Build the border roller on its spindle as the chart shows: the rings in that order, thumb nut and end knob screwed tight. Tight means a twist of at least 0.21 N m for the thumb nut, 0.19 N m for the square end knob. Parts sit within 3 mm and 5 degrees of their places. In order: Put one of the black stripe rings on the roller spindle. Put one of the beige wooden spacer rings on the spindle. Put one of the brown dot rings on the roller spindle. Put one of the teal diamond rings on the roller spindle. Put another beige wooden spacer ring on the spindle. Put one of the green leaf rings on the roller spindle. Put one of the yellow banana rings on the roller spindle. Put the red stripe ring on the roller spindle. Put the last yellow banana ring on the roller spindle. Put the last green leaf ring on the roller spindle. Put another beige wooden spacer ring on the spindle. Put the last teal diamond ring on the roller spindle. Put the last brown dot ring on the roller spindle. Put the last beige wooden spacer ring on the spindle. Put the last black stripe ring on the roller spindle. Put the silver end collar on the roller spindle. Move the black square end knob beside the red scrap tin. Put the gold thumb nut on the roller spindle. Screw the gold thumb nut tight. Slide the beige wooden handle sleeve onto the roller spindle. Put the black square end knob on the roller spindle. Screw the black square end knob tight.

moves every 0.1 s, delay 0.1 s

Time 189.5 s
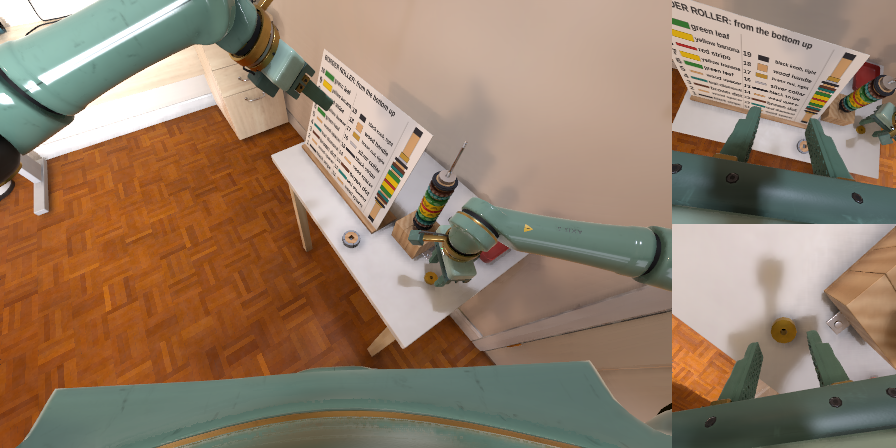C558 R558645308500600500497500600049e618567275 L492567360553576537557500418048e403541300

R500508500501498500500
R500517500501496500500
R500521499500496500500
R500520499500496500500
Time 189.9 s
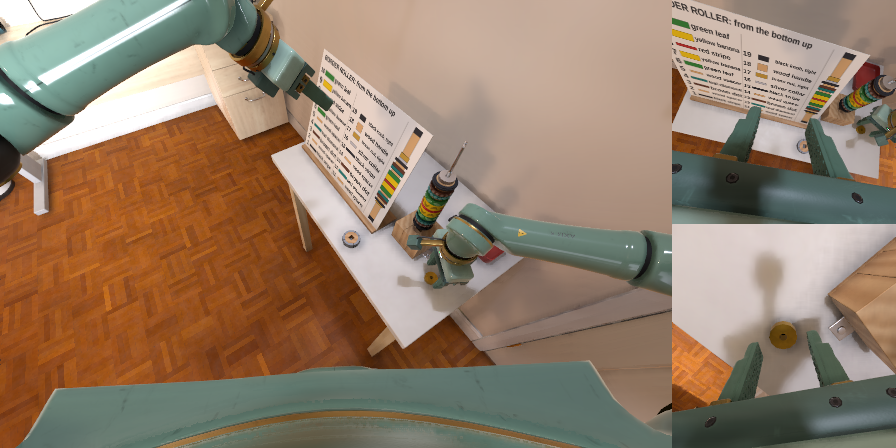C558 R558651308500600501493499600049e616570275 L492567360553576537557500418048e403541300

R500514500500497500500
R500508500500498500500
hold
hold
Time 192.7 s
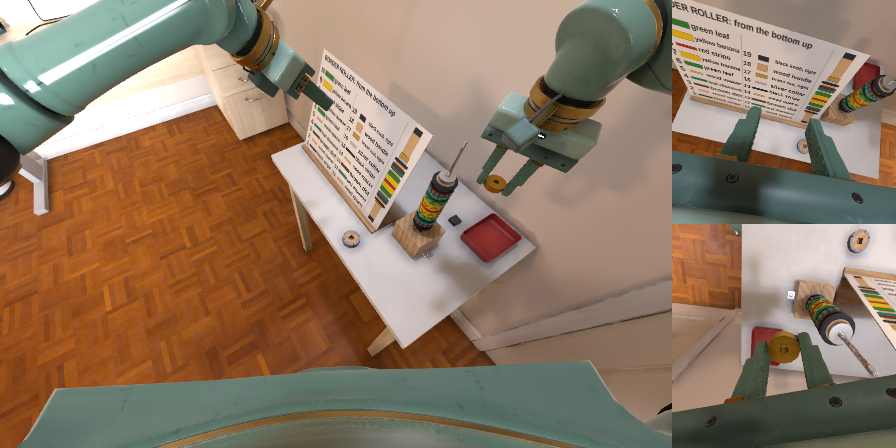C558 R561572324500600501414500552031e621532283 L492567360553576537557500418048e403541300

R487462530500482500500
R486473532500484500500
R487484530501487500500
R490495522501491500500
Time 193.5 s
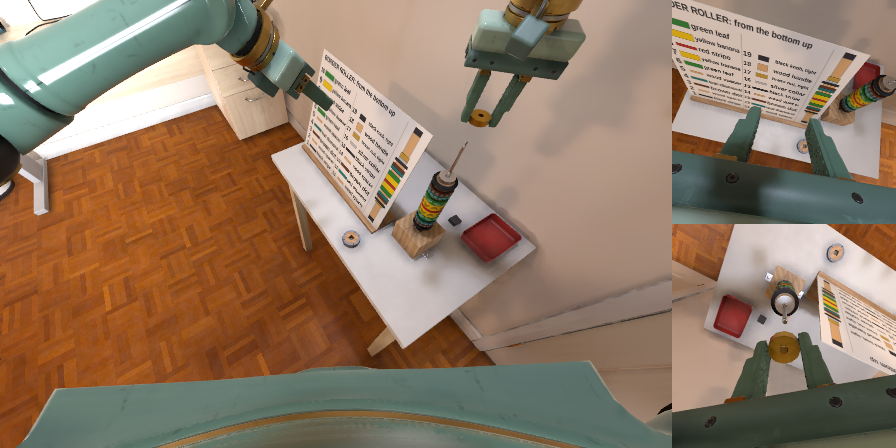C558 R554564340500600501404500529031e609523295 L492567360553576537557500418048e403541300

R500499499
hold
Re501490497
Re501481495
Re499477494 Le500499500
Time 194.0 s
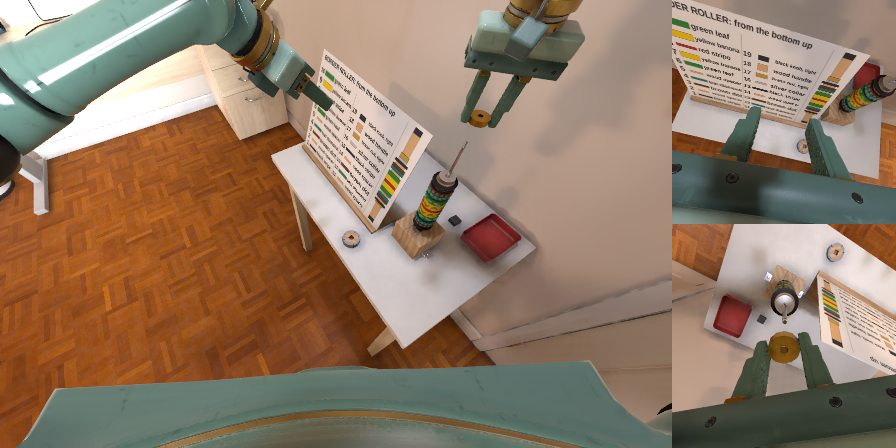C558 R554564340500600501404500529031e609519294 L492567360553576537557500418048e403542300

Re498476494
Re497474493
Re496475493
Re494476494
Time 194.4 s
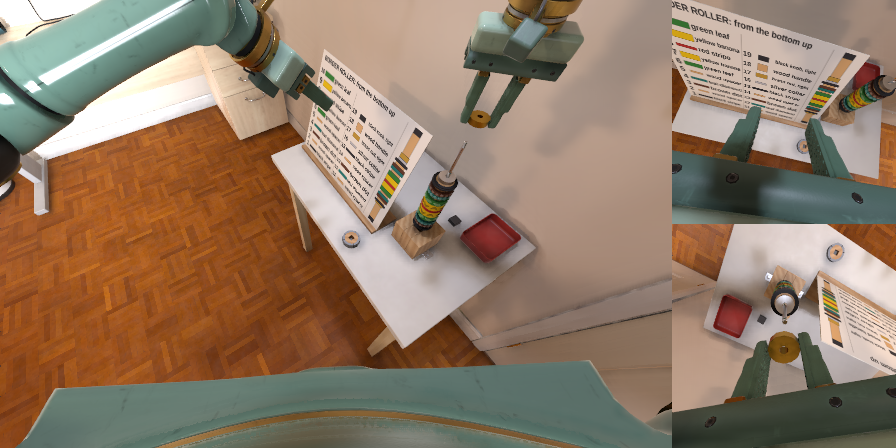C558 R554564340500600500404500529031e607509291 L492567360553576537557500418048e403541300

Re493477494
R500498500
hold
hold
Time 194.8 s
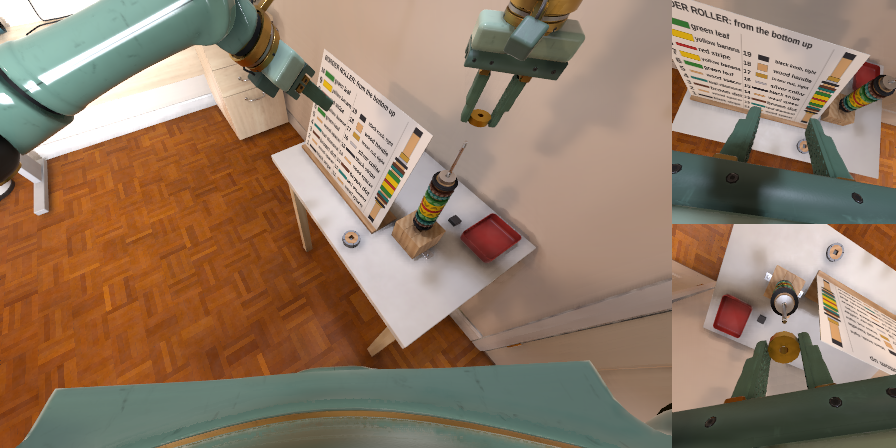C558 R554563340500600500404500529031e606503289 L492567360553576537557500418048e403541300

hold
hold
R497508493
R494516489
R495517492
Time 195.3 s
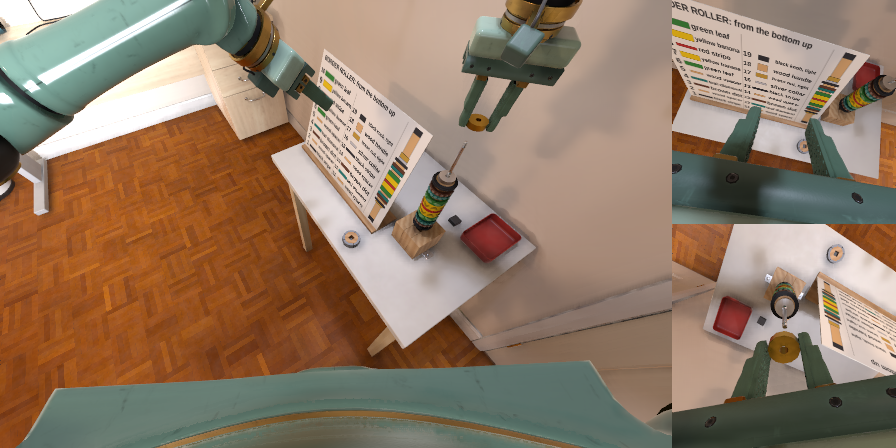C558 R552568337500600500404500529031e606504290 L492567360553576537557500418048e403541300

R498515496
R500519498
R500524499
R500530500
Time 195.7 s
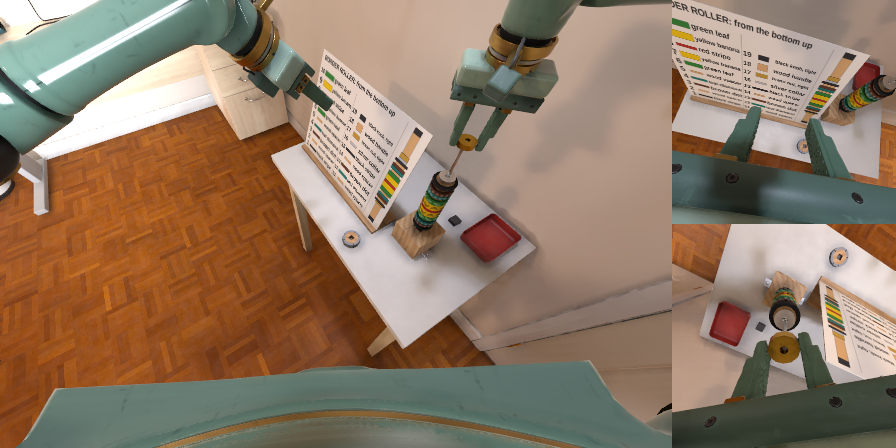C558 R552576337500600500404500529031e607509291 L492567360553576537557500418048e403541300

R500533500
R500527499
R500518499
R500512499
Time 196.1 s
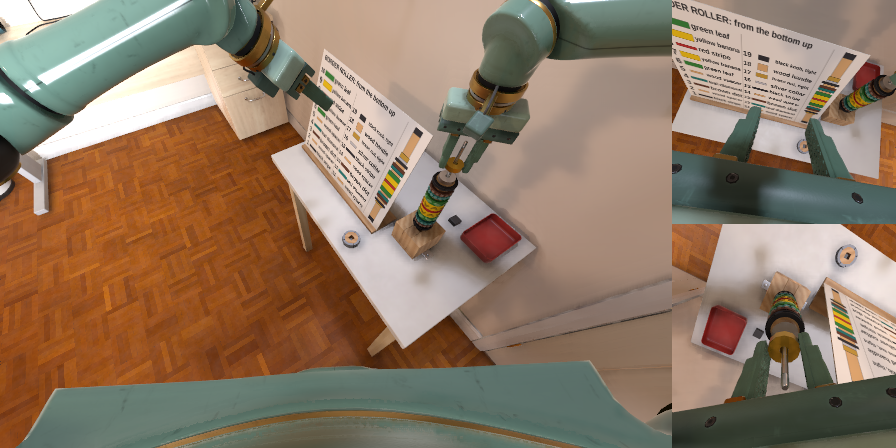C558 R552588337500600500404500529031e607514293 L492567360553576537557500418048e403541300

R500510499
R500506500
hold
hold
hold
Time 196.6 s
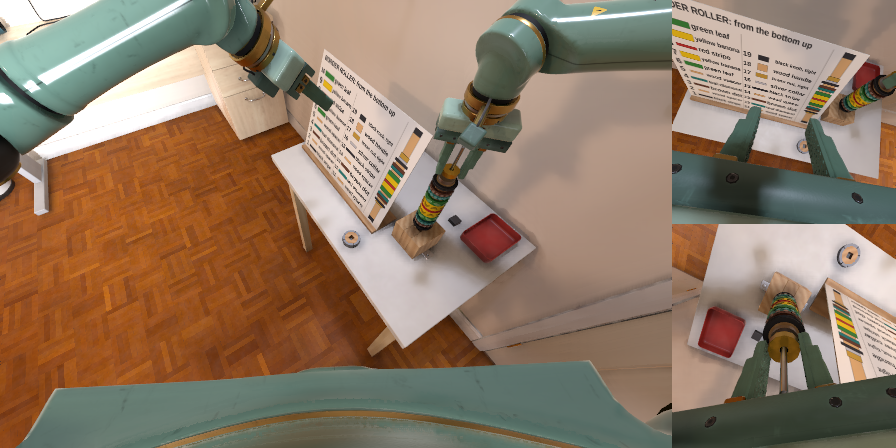C558 R552590337500600500404500529031e607516294 L492567360553576537557500418048e403541300

R500501500500523500500
R500501500500546500500
R500501499500555500500
R501501499500555500500e503503499
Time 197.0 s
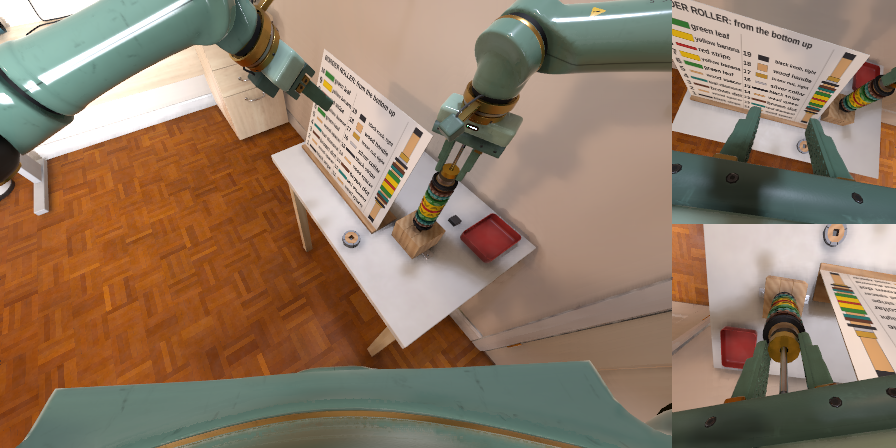C558 R552590337500600500440500580031e607517294 L492567360553576537557500418048e403541300

R501501500501555500500
R500501500500556500500
R500501499500556500500
R500501499501556500500
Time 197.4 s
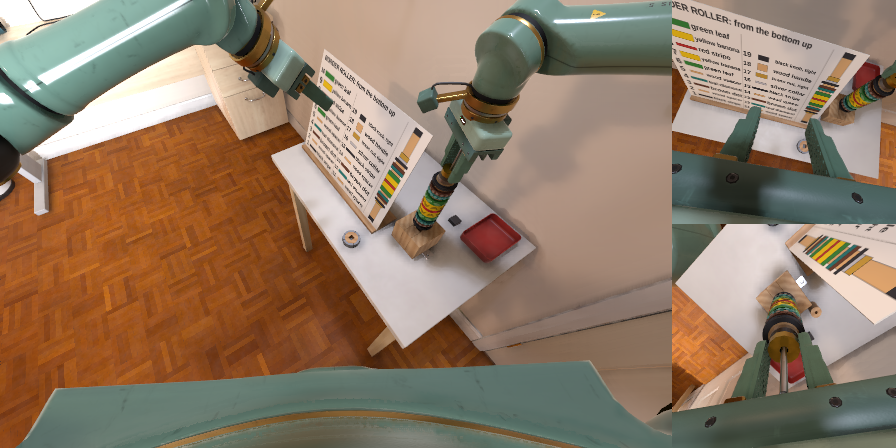C558 R552590337500600500518500598031e608519294 L492567360553576537557500418048e403541300

R500501499501556500500
R500501500500556500500
R501501500500556500500e501504500
R501501500500556500500
